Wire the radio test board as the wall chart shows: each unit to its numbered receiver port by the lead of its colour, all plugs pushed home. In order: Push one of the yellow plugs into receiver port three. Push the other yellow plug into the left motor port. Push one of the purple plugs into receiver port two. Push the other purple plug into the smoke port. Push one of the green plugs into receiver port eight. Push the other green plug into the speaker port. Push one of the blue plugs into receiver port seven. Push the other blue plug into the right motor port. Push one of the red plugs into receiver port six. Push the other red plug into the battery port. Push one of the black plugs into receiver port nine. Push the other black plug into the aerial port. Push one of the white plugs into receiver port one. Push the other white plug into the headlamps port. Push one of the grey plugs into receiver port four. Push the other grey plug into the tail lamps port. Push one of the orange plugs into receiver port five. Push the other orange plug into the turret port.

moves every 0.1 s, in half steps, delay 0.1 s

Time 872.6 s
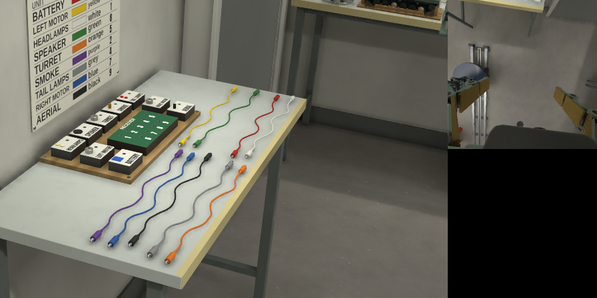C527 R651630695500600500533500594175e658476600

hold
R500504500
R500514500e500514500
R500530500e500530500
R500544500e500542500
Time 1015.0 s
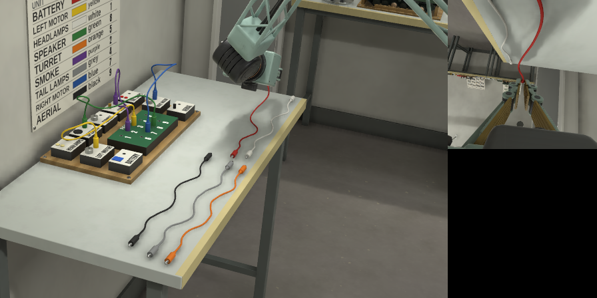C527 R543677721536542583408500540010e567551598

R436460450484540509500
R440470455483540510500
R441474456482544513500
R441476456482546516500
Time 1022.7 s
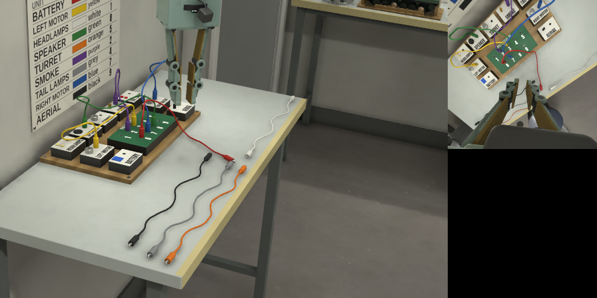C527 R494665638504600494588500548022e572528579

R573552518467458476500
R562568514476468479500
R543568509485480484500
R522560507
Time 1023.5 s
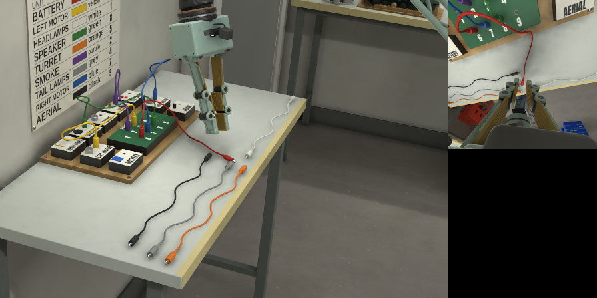C527 R510684642525594476570500572022e566547593

hold
hold
R504502499493500495500
R510506493485502487500
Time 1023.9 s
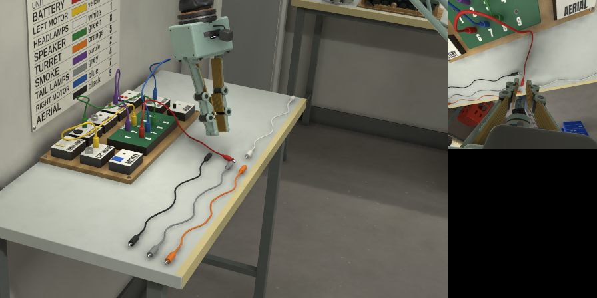C527 R510684641525594476570500572022e565548593

R515516489477502478500
R518524484473502473500
R519534485470502470500
R519538485470502470500
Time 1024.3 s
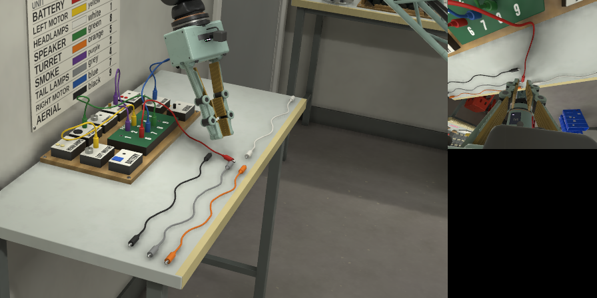C527 R514687639538585462571500571022e558566601

R512542489474502475500
R507540493480500481500
R504534496486500488500
R502524496495500494477
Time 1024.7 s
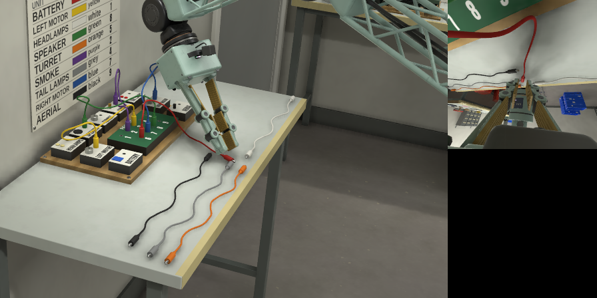C527 R516695637549571450571500570022e553587607

R500512497
hold
hold
hold
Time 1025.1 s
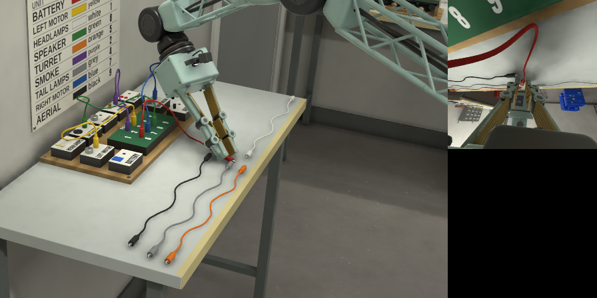C527 R516697637550570449571500570011e552589607

hold
hold
hold
R500482500
R499458499
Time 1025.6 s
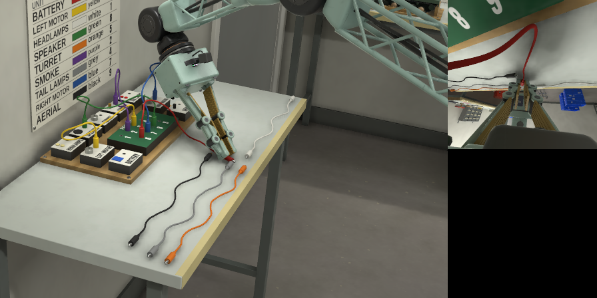C527 R516697637550570449571500570010e552589607

R490426498500498500500
R479408495501494501500
R458404484508478509500
R440410473513464518500
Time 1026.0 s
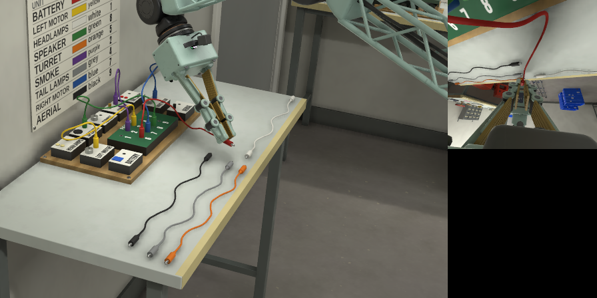C527 R513682636550571451569500572010e552578602

R435428470520456525500
R441448470523456531500
R445460472521456538500
R446468473521456543500
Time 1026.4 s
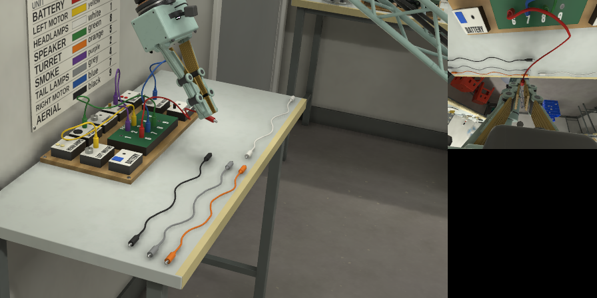C527 R502669631549583473547501588010e550561587

R446474473517456549500
R448480472513456553500
R449484473509454557500
R450488478503456560500
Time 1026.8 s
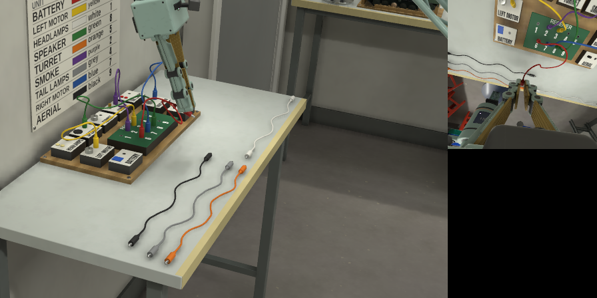C527 R489664624522597497512500599010e563530568

R453490481499460558500
R457494485493464555500
R461498490489470550500
R464502493489478548500
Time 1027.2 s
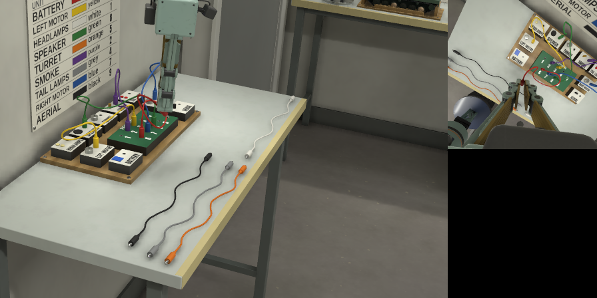C527 R479662620486599498482500598010e575517565

R466506496488486546500
R468508497488492540500
R470512500488498538500
R472516496488500535500
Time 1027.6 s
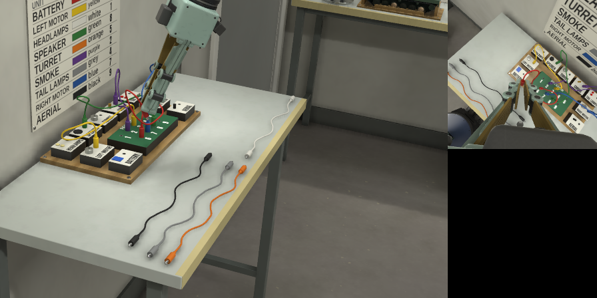C527 R473663618462592490473500596010e580516569

R477520499490500536500
R477526499488500535500
R482536501490500531500
R486544502492502526500
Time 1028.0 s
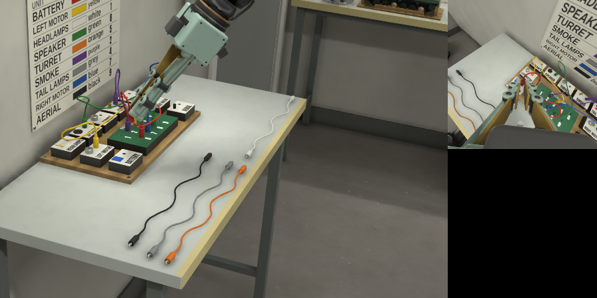C527 R467668617440578483473500596010e580521577

R491550502493502520500
R498548504
R500538503
R500520500
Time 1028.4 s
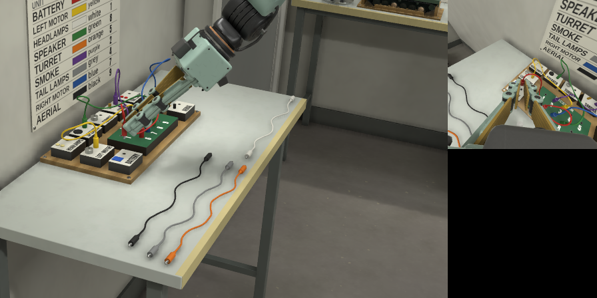C527 R465678618432571480473501596010e577528584

R500508500
hold
hold
R500510500501500501500
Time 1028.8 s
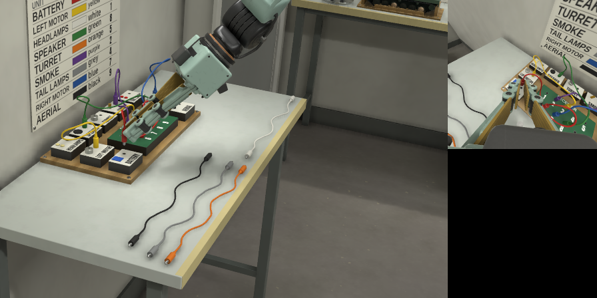C527 R465680618432571481473501596010e577528584

R501518499
R501522499
R501518499
R500518500
